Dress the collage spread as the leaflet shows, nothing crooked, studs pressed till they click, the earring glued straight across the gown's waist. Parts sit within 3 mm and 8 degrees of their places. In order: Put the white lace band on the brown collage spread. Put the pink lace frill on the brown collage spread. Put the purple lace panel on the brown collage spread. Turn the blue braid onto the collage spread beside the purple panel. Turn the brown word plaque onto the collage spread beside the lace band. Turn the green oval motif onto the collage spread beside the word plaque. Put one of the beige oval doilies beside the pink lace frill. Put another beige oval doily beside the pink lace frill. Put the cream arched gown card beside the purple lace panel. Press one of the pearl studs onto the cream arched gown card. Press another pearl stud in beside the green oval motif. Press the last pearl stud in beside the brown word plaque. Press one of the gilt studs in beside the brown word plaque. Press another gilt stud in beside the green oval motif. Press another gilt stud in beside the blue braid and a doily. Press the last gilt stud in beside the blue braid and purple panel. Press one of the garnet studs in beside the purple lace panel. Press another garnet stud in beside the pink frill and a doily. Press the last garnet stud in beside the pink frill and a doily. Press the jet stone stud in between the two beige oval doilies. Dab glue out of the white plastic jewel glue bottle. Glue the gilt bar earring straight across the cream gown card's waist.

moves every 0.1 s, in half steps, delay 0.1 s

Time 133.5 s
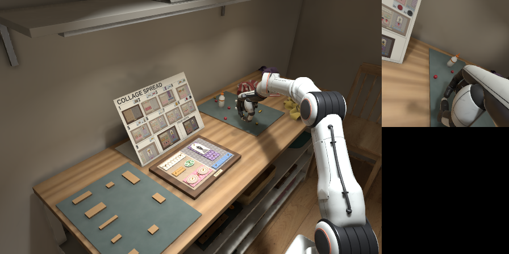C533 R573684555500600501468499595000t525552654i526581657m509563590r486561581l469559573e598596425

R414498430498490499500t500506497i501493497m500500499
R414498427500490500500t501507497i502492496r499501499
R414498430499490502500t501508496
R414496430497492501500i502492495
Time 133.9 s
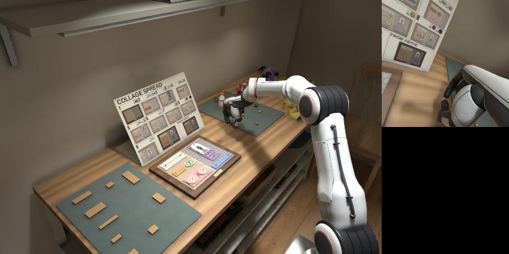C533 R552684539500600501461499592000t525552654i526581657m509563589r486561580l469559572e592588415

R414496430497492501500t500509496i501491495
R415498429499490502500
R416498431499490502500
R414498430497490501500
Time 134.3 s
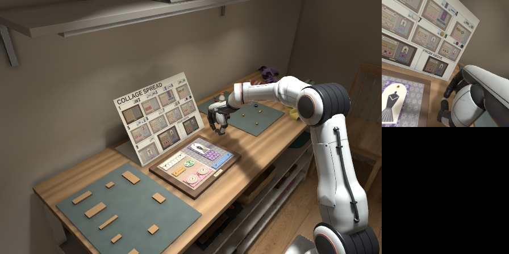C533 R535684525500600501455499589000t525552654i526581657m509563589r485561580l469559572e587582407

R418498432497492501500
R421498435499492502500
R433500445499492502500
R450506459499494502500
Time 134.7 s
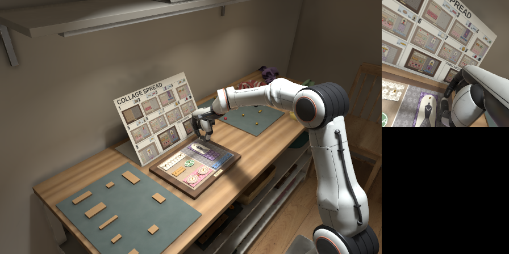C533 R515684509500600501449499586000t525552654i526581657m509563589r485561580l469559572e583580400

R472508477
R490504491
Rt500508497i502492496m500501500
Rt500505498i501495497l500501500
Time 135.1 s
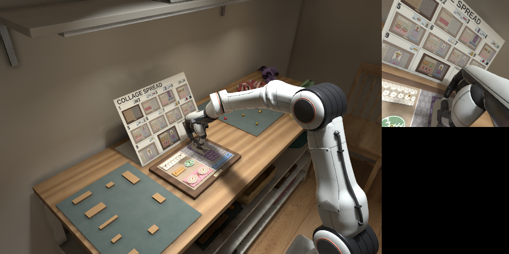C533 R510685505499600500448499585000t525552654i526581657m509563589r485561580l469559572e581579399

Rt500504498i501495498
Rm500500501l501500500
hold
R503500499l501499501
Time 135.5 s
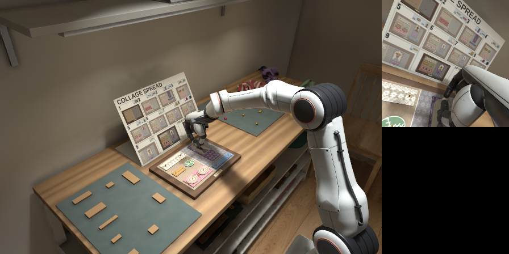C533 R510685505499600500447499585000t525552655i526581657m509564589r485561580l468560572e581580399

hold
R503498499
Rr500499500
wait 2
R501502498501498498500
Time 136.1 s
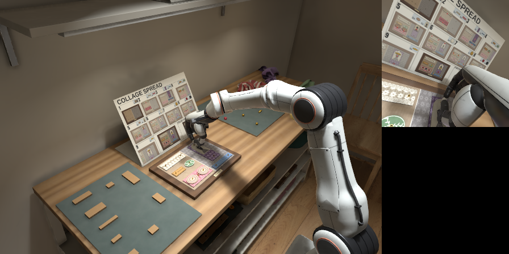C533 R510685505499600500447499585000t525552654i526580657m509564590r485560580l469559573e581580399

R501506498
R501506498
R501506498
R501504498
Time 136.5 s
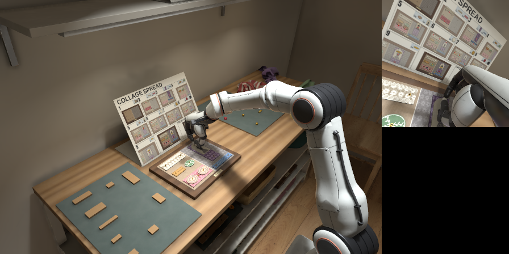C533 R510687505500600500447500585000t525552654i526580657m509564590r485560580l469559573e580580399

R501504498
R501502498
hold
hold
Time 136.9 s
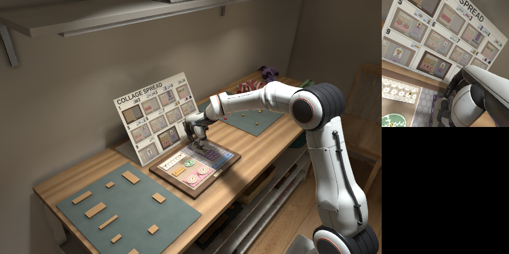C533 R510688505500600500447500585000t525552654i526580657m509564590r485560580l469559573e580580399

hold
R501500498t499506497i501493496m500499501r500500501
R501502498t500509496i502490495
R501506498m499500500r500501500
R501510498t500510496m500501499r500501499l501501499
R501516498t500512495i502488494
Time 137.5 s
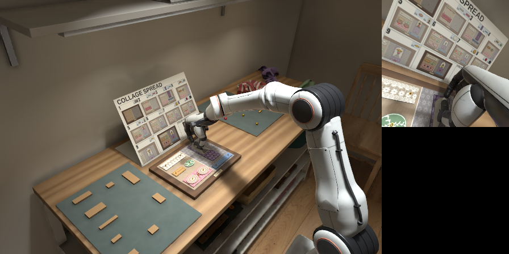C533 R510688505500600501447499585000t525552655i526580657m509563591r485560581l469559573e580580400

R501520498t501514494i503486493r500500499
R502520497t502516493i503485492
Rt502519491i503483490
R499510497t502520490i503481489m500500499
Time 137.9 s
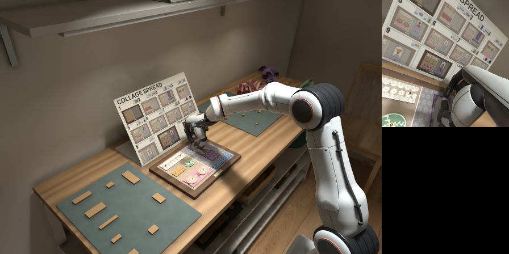C533 R510689505499600501447499585000t525551654i527580657m509564590r486561580l469560572e580580400

R501502498t502521490i503480489
R501496498
R501494498i504480488
R499494497
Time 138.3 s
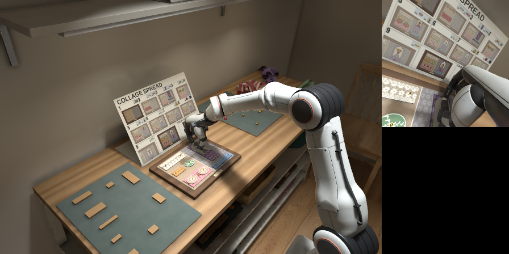C533 R510689506500600501447499585000t526552655i528580657m509564589r486561580l469560572e580580400

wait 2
Rt502516492i502484491
Rt500506497i500494497
Rt500499500i500501500
Rt500498500
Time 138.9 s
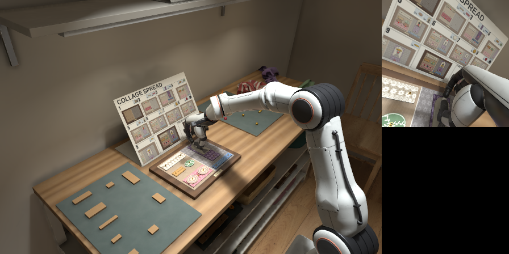C533 R510689506500600501447499585000t526552655i528580658m509564589r486561580l469560572e580580400

Rt500497500i500502500
Rt500497500i500503500
Rt500496500i499506500m500499503r500499502l500499502
Rt500498499i499504499m500498509l501497504
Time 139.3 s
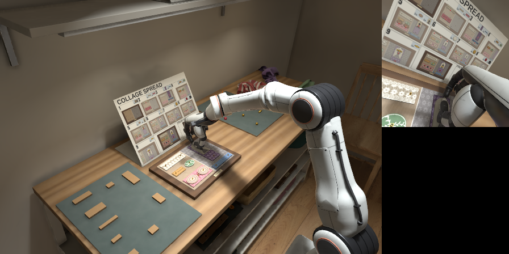C533 R510688505500600501447499585002t525550655i527581658m509564589r486561580l469560572e580580400

Ri498502499m500497511r500497509l501497508
Rm499498510r500498506l500499505
R501496498t499500500m499500508l500499503
R499480494500502500500m500500503r500500503l500500502
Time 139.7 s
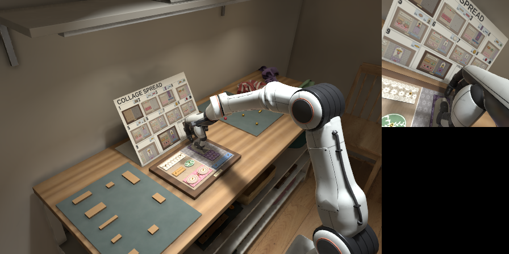C533 R510688505500600501447500585005t525547654i526586657m509561600r486558587l469556579e580580400

R493462488500506500500m500501503l501500502
R477454473500512500500r500500503l501500502
R462460455500520500500m500501502r500500503l501500502
R456466451500524500500r500500503l500500502
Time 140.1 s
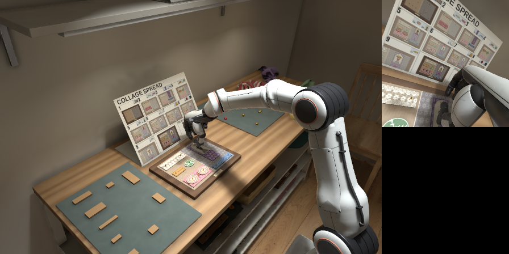C533 R509683504500600500450499586005t524547655i525586657m509561604r486558590l469556581e581578396

R459472453501522498500m500500501l500500502
R467478463499518497500r500499502
R477484473498512499500l501499501
R490492486500506500500l501499501
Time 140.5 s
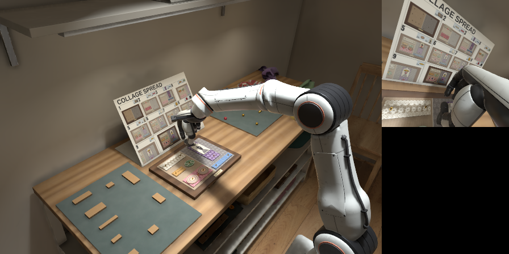C533 R499676493500600501466499594006t524547655i525586657m509562605r486558593l469556584e579576390

hold
hold
R500498500
hold
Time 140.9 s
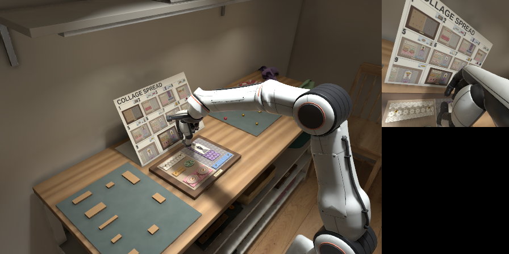C533 R498675491500600501469499595006t524547655i525586657m509562605r486557594l470555585e578576389

R501498498 B500496500
B501489500
B503480500
B504472500
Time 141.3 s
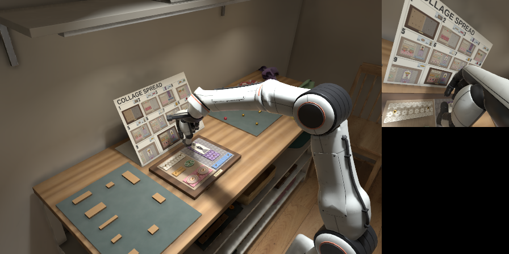C533 R498675492500600501468499595006t524547655i525586657m509562605r486557594l470555585e579576390

B505465500
B505458500
B506452500
B507447500
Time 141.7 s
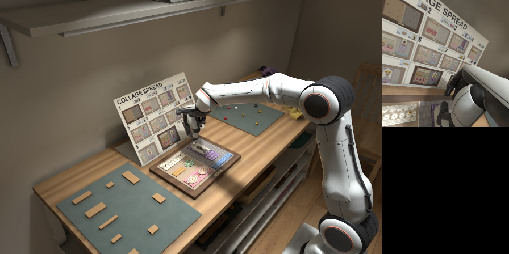C533 R507675505500600501468499595006t524547655i525586657m509562605r486557594l470555585e587576403

B508443500
B508438500
B509433500
B509432500
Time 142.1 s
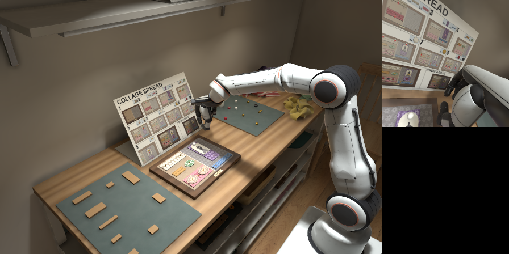C533 R521675526500600501468499595006t524547655i525586657m509562605r486557594l470555585e601576424

B509431500
B509429500
B509430500
B509431500
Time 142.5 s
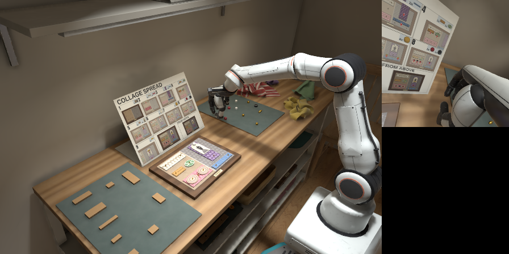C533 R538675552500600501468499595006t524547655i525586657m509562605r486557594l470555585e618576449

B509434500
B509436501
B508441501
B507446500
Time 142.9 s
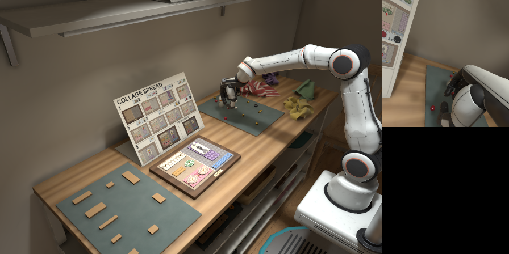C533 R554675576500600501468499595006t524547655i525586657m509562605r486557594l470555585e635576474

B506452500
B505458500
B505464500
B504471500
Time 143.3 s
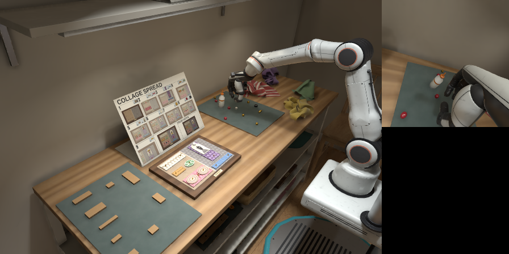C533 R566675594500600500468499595006t524547655i525586657m509562605r486557594l470555585e647576492

B503480500
B501488500
hold
hold
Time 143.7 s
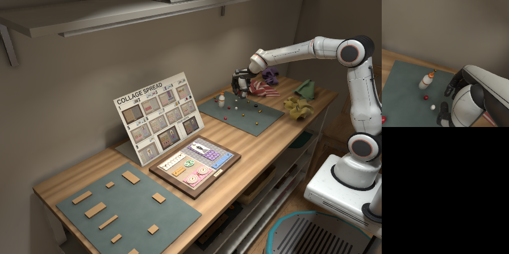C533 R571675602500600500468500595006t524547655i525586657m509562605r486557594l470555585e652576500

hold
hold
hold
R501504498500492500500
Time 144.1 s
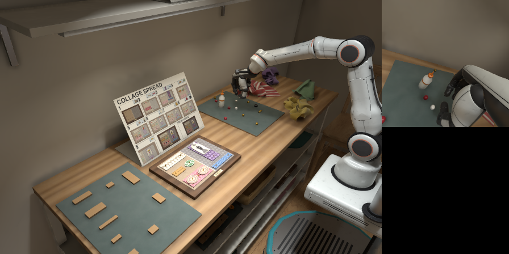C533 R572675602500600501468499595006t524547655i525586657m509562605r486557594l470555585e652576500

R501510498500484500500
R503516499500476500500
R503520499499468502500
R503522499499464502500
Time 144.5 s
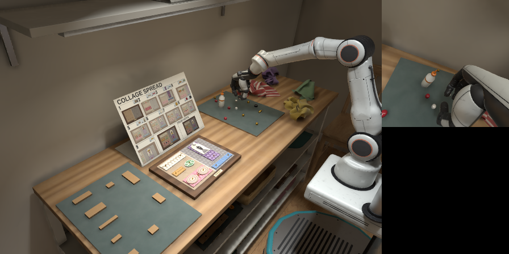C533 R572678602500600501458500591006t524547655i525586657m509562605r486557594l470555585e653576500

R503524499499464502500
R503522499499466502500
R501520498501470503500
R502514501501476503500
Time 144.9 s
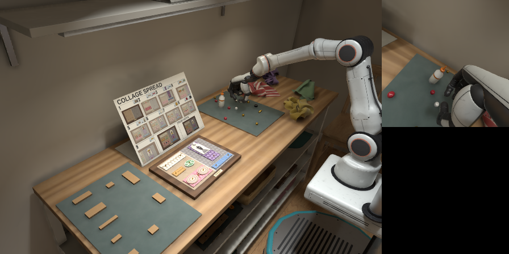C533 R572682602501600500438500578006t524547655i525586657m509562605r486557594l470555585e653577504

R503510499499484502500
R503504499499492502500
R501502498
hold
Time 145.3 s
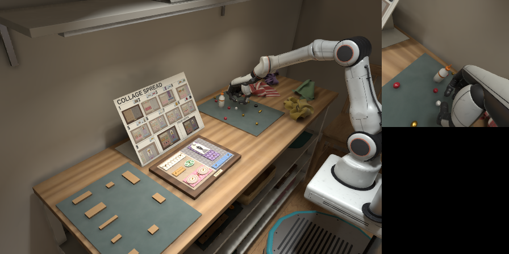C533 R572685602500600500426500567006t524547655i525586657m509562605r486557594l470555585e653578506

hold
R501514498
R501530498
R501534498
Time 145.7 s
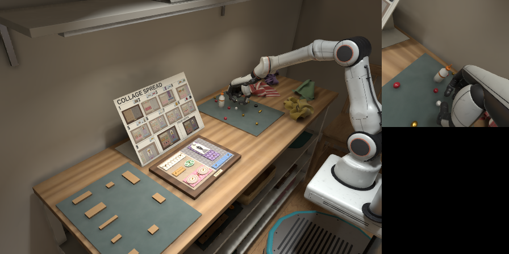C533 R571687602500600500426500567006t524547655i525586657m509562605r486557594l470555585e653579507

R500528500
R500520500
R501516498
hold
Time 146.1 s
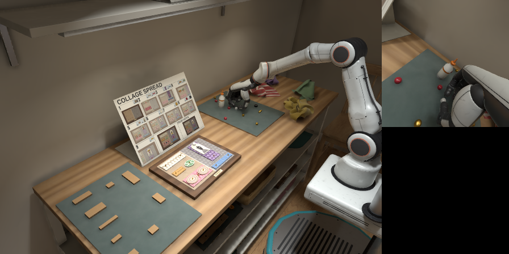C533 R571694602500600500426500567006t524547655i525586657m509562605r486557594l470555585e651580509

hold
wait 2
Rt500503500i500497500
Rt500505500i500495500
hold
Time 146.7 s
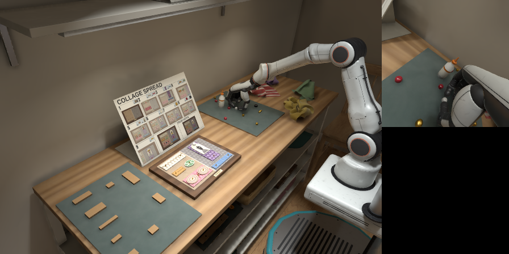C533 R571695602500600500426500567005t524548655i525586657m509562605r486557594l470555585e651581509

Rt500504500i501495500
Rt500503500i501495500
Rt500500499i500498499
Rt501503498i501496497m500500497r500501497l500501498
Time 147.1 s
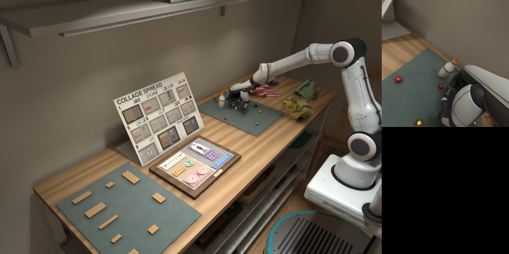C533 R571695602500600500426500567000t524552655i526581658m509562605r486557594l470555585e651581509

Rt501506496i501493495m500499495r500500496l501501496
Rt501508496r500500496
Rt501509496i501491496m500500495r500500496l501501496
Rm500500495r500500496l501501496
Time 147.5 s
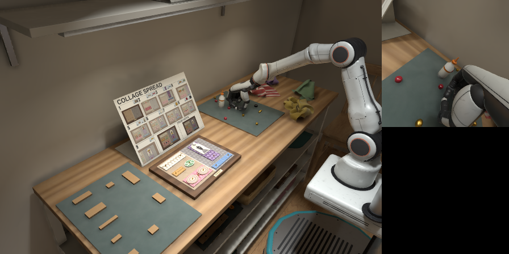C533 R571695602500600500426500567000t524551654i526580656m509561601r486557590l470556581e651581509

Rr500500496
Rm500500496r500501496l500501497
R501496498m500500496r500501496l500501497
R501476498
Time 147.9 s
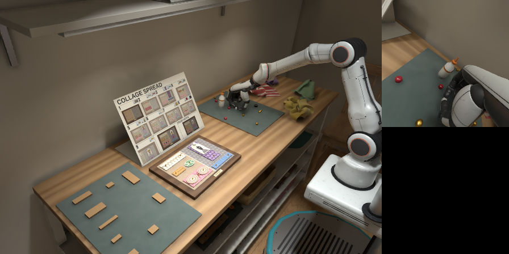C533 R571695602500600500426500567000t524551655i526580657m509561596r486557586l470557577e651581509

R504454493m500501496r499501496l500501497
R515446471
R518458445
R491476424m500502498r500502498l500501499
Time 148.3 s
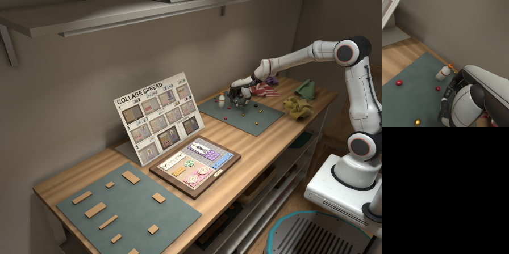C533 R572688601499600500426499567000t524551655i526580657m509562591r486558582l470559574e654578505

R457492413
R439500408
R435498410
R434498412
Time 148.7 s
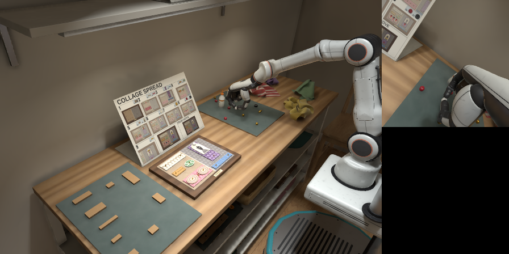C533 R568684584499600501426499567000t524551655i526580657m509564589r486560580l469560572e656573495

R437498411
R435498410
R434498412
R436498413
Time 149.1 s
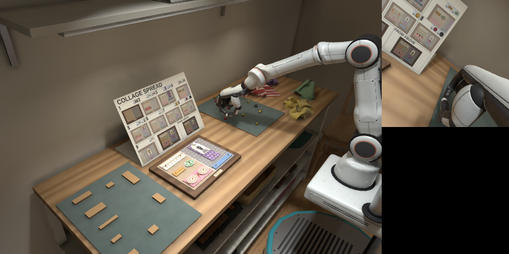C533 R551684562500600501426499567000t524551655i526580657m509564589r486560580l469560572e653573489

R437498411
R437498411
R436500413
R436498413
